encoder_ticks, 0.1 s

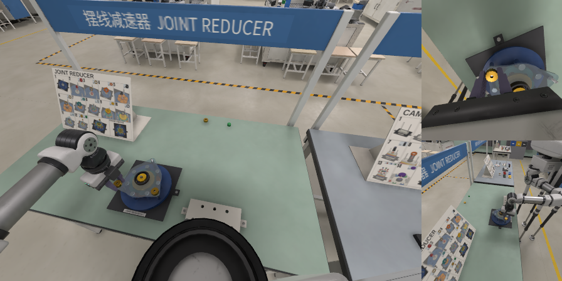R joints -101 93 92 120 88 87 101, 557 277 882, 0 0 -100, 87 -49 0, 24. Torso joints 624. Base. Head -9 49. Camera 248 -12 1413, 65 -10 -75, -15 -99 0
895,3111,3093,3414,3046,3032,3196,24,624,0,0,2048,1951,2602

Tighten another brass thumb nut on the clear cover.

894,3112,3093,3415,3045,3033,3196,34,624,0,0,2048,1951,2602
